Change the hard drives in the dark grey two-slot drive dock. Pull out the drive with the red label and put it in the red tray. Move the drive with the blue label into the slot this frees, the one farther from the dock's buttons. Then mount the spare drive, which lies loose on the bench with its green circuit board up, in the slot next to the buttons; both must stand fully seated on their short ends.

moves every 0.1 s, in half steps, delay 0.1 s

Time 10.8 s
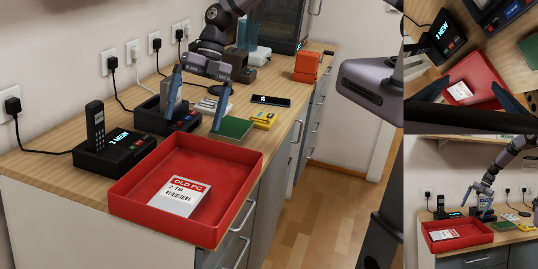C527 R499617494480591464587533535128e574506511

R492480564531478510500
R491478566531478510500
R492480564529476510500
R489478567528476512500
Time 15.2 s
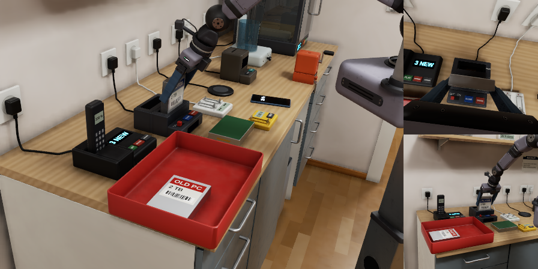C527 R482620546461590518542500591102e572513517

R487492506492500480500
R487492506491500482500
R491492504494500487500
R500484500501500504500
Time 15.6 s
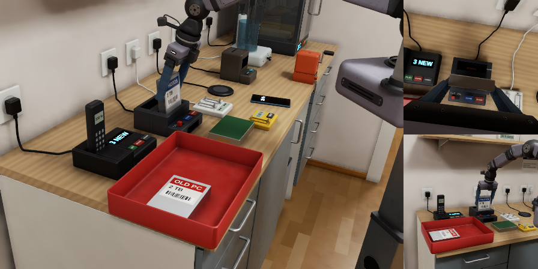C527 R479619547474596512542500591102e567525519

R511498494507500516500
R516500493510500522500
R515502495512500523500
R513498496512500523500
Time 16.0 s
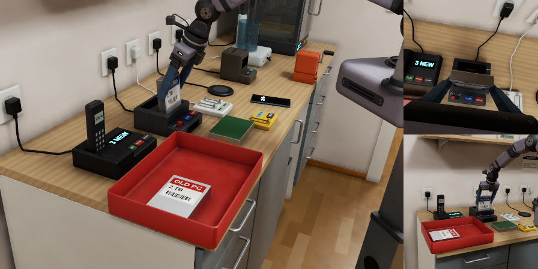C527 R482618546461590518542500591103e572512517

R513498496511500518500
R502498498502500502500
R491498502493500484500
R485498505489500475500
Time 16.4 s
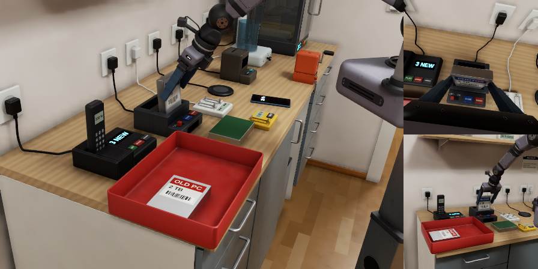C527 R483618545458589520542500591102e573510516

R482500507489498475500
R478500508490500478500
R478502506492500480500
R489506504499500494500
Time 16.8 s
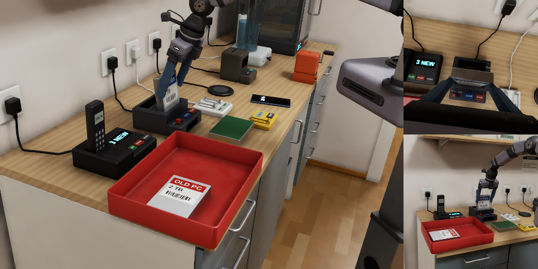C527 R480616546473596512542500591102e568522519

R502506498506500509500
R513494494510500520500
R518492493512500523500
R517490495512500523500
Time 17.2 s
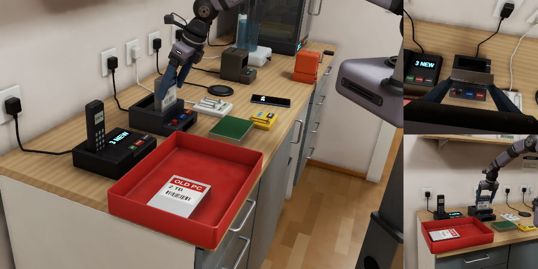C527 R482618546462591518542500591102e572513517

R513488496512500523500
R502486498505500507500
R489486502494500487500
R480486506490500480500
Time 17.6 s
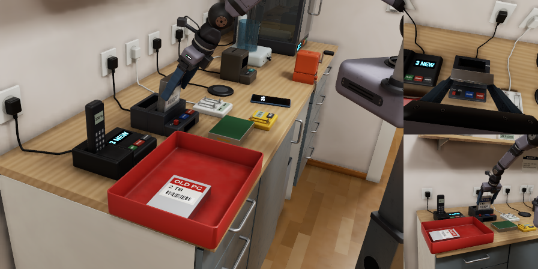C527 R483617545461590519542499591102e573511517

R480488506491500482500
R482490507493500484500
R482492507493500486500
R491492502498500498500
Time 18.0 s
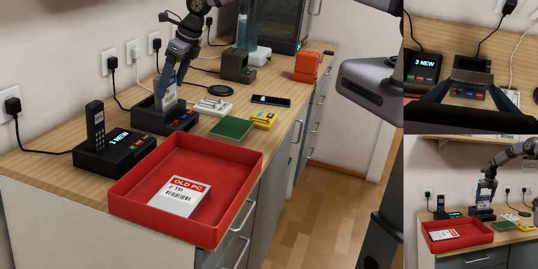C527 R480617546475596512542499591102e568524519

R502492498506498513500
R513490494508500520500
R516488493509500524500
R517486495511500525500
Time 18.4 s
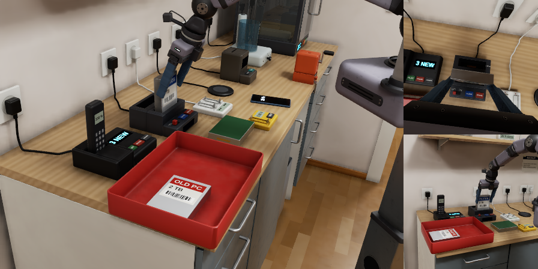C527 R482617546463591517542500591102e572513517

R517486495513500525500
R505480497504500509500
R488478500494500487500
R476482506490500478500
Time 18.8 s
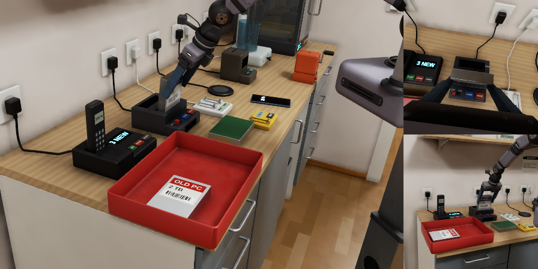C527 R483615545461590519542499591102e574509516

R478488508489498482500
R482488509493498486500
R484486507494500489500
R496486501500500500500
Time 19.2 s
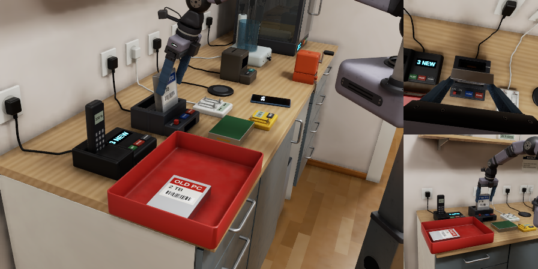C527 R480615547475596511541500591102e568523519

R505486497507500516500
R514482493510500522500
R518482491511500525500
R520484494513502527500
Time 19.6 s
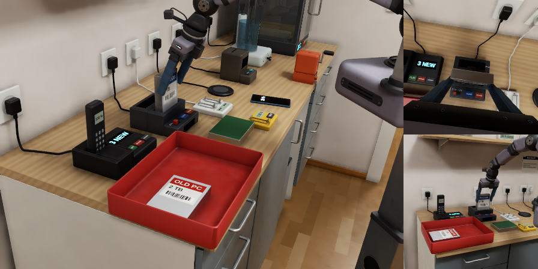C527 R482614546462591517541500591102e573511517

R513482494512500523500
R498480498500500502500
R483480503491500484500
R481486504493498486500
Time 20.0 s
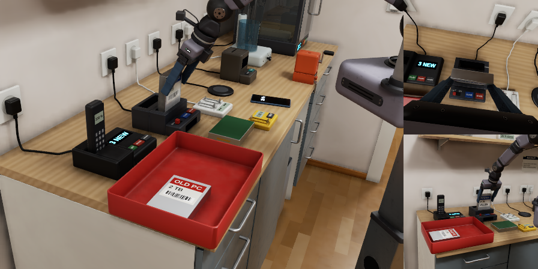C527 R483613545462591517542500591102e574509517

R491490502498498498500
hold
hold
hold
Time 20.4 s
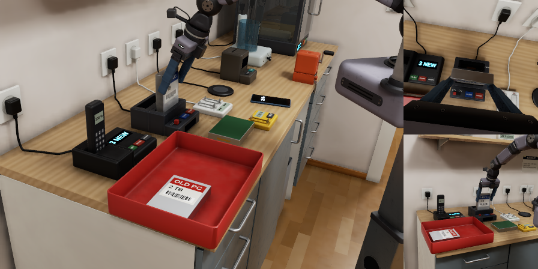C527 R482613546464592516541500591102e573511517

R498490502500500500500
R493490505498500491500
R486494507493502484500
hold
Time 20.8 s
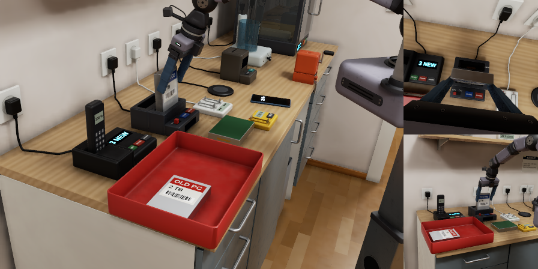C527 R480613546472595513542500591102e570518519

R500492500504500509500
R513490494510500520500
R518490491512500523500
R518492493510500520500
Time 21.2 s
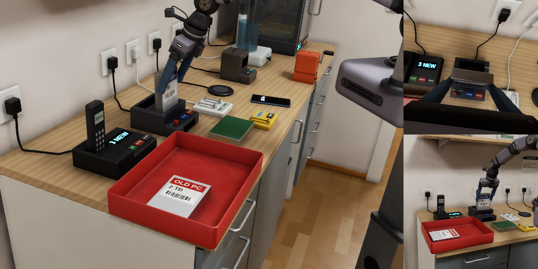C527 R482613546462591518542500591102e573510517

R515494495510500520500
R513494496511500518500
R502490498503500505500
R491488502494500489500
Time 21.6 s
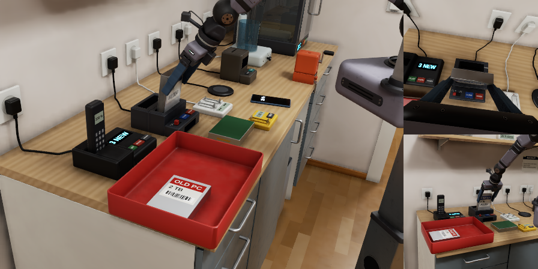C527 R484613545453586522542500591102e576505515

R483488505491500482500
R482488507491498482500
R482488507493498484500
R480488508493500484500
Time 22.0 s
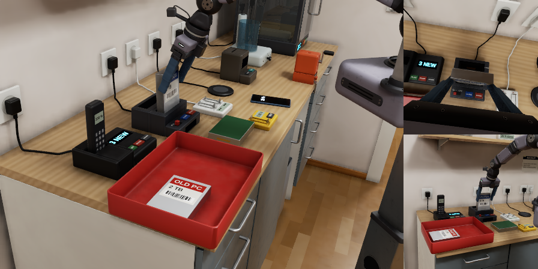C527 R481612546468594515541500591102e571514518

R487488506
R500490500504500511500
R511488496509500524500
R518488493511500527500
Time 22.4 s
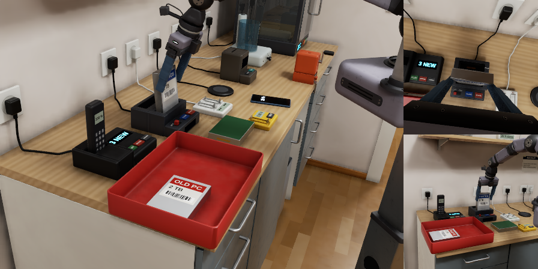C527 R481612546465592516541500591102e572512518

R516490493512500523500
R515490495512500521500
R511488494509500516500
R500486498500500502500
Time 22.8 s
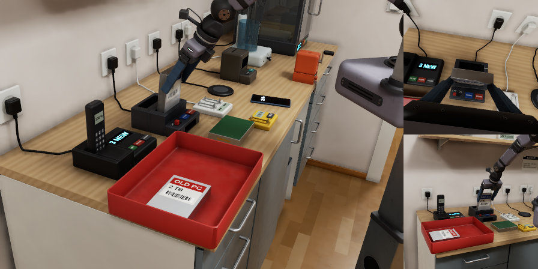C527 R485612545452585522542499591102e577504515

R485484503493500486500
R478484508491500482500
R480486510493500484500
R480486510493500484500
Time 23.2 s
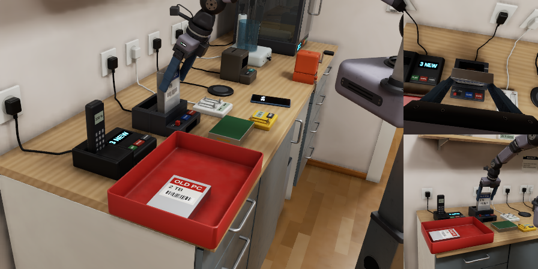C527 R482611546466593516542500591102e573511517

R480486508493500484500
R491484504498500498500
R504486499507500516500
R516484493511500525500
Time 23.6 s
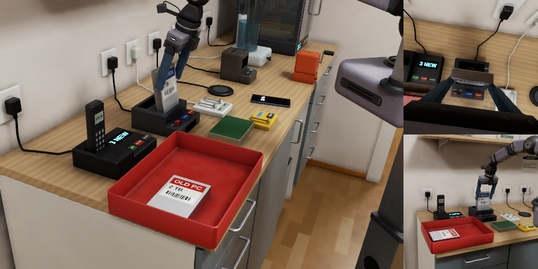C527 R480611547468594514542500591102e571514518

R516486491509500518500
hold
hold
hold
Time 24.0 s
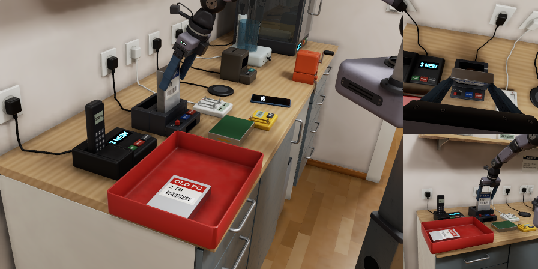C527 R482610546462591517542500591102e574508517

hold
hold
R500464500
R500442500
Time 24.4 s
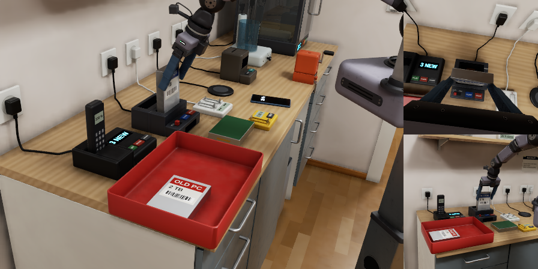C527 R482609546463591517542500591102e575508517

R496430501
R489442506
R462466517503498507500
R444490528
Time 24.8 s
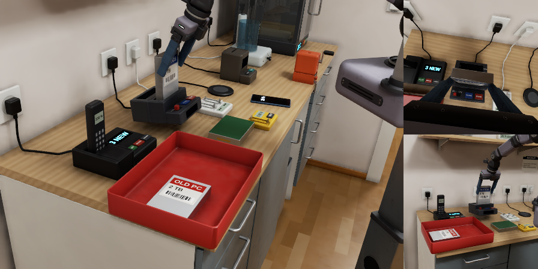C527 R478599547462591517541500591102e575507517

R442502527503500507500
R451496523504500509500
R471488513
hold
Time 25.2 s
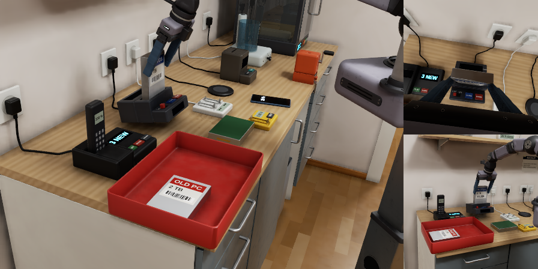C527 R469602551460590517540500591102e569519519

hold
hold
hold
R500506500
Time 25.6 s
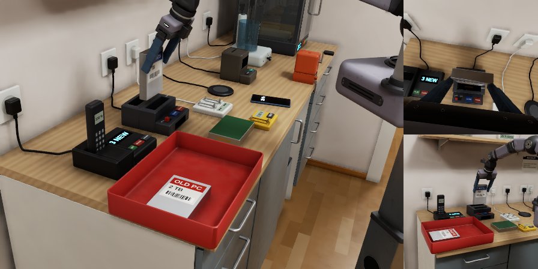C527 R469600552459589518541500591102e570518519

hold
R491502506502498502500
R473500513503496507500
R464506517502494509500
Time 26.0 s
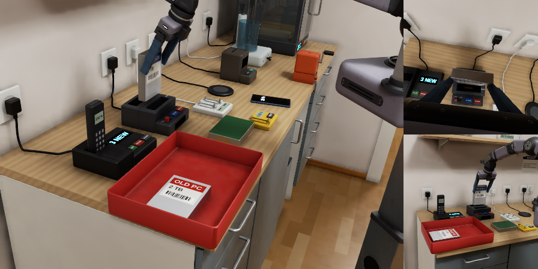C527 R466602553457588518539500592102e568522520

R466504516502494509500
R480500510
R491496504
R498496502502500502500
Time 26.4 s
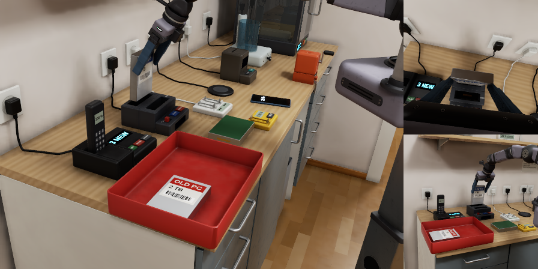C527 R461603555454587518537500593102e567530521

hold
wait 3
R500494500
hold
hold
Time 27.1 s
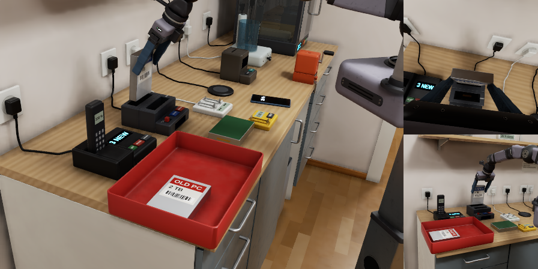C527 R461603556453587518537500593102e567529521

R500508500
R500524500
R502534500
R502528498500500500500
R514524493498502498500
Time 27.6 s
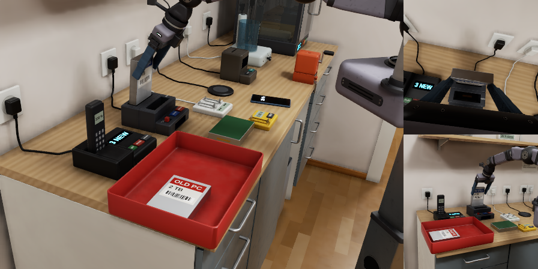C527 R461607556453586518537500593102e566531521

R523524486499504494500
R534520482496504489500
R541520478494504487500
R537514479496506489500
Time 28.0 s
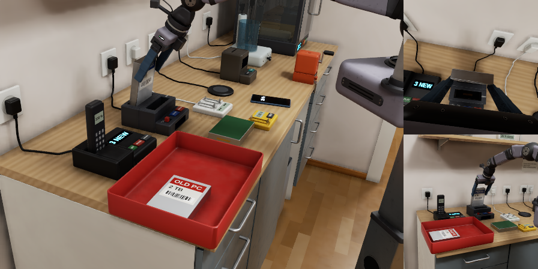C527 R465608554454587519539500592102e568524520

R537510479496504489500
R527510487496502491500
hold
hold
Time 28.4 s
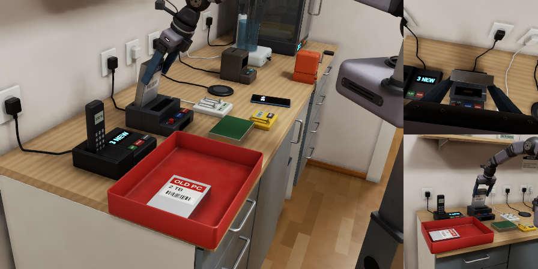C527 R469609551457588519541500591102e569520519

R505504497499500496500
R502496498500500498500
R505494497499500496500
R509494496498500491500
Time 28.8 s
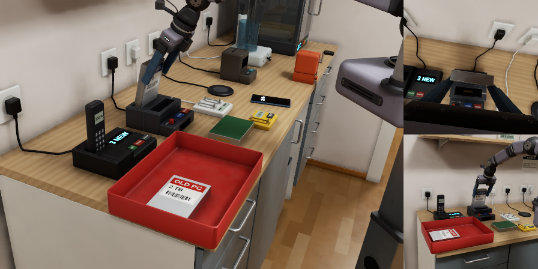C527 R469608551458589519541500591102e569520519

R511494496496500491500
R513494496496500491500
R513494496496500489500
R511494494496500489500
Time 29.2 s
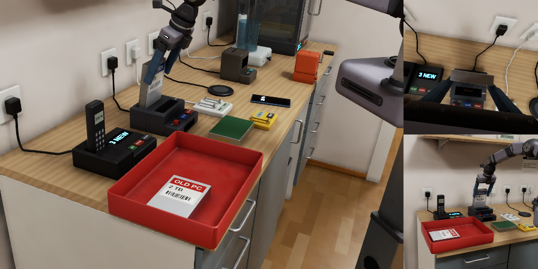C527 R471608550465592516541500591102e568523519

R511494494496500491500
R511494496496502491500
R511494496496502491500
R509494496496500491500
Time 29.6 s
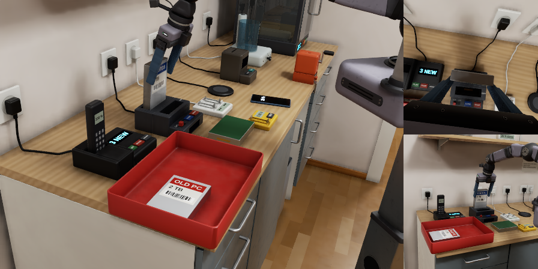C527 R473608549472595513542500591102e566528520

R507494497
hold
hold
R500512500500498502500
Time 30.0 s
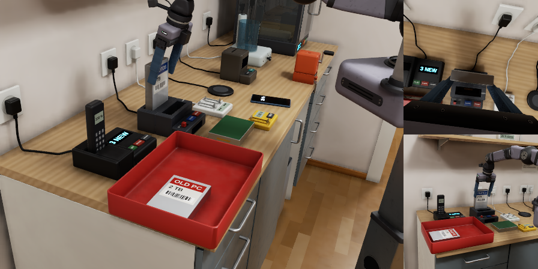C527 R474608549474596512541500591102e566531520

R500530502500496502500
R500554502
R498574502
R498578502
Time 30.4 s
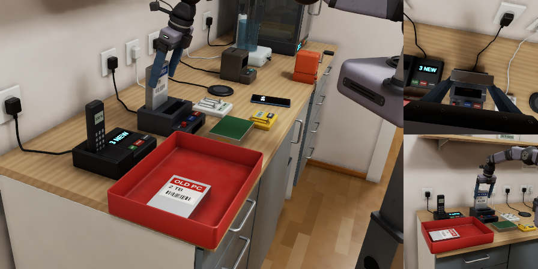C527 R474614549472595512540500592102e566533521

R498566500
R500546500
hold
R502534498
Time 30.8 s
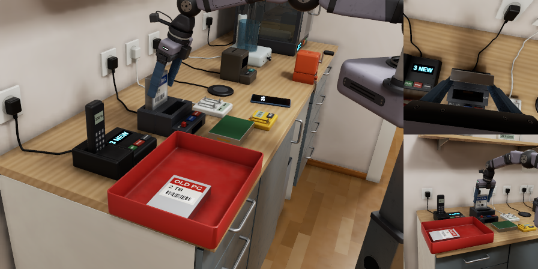C527 R474618549471595512540500592102e565535521

hold
hold
R502518498
R502506498499500496526
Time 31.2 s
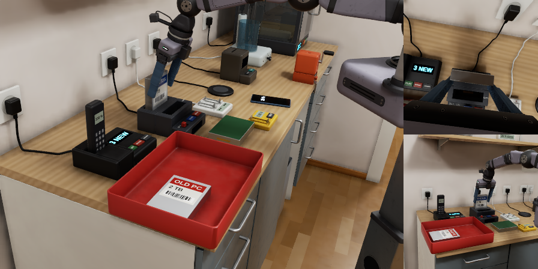C527 R474618549471595512540500592102e565535521

R502502498
hold
hold
R502498498
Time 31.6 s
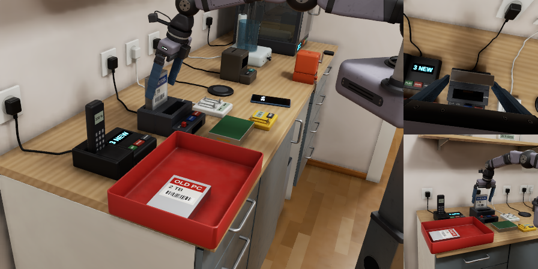C527 R474618549473596512540500592128e565536521

R507476497
R515448495500498500500
R526424493500496502500
R532420494498490502500
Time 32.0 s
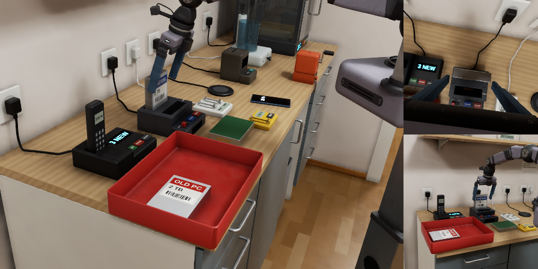C527 R477609548472595511538500592128e568523520

R533438500494480501500
R529464506491472504500
R525486509489468506500
R523496509488464508500
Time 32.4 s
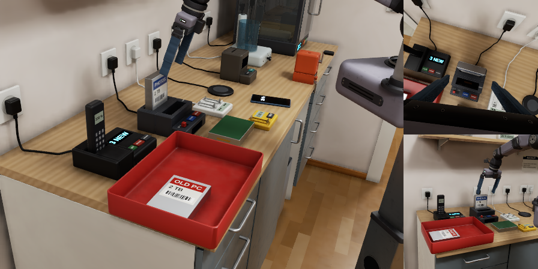C527 R483599549468595501520506598128e575511523

R523506507488464510500
R522508504489464512500
R524512503489464512500
R526516501489464512500
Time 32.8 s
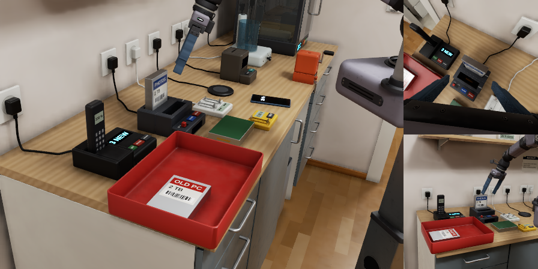C527 R488601550462591484493515599128e579509530

R532522502489466512500
R536526503489466514500
R540526504491466515500
R544526503491464516500
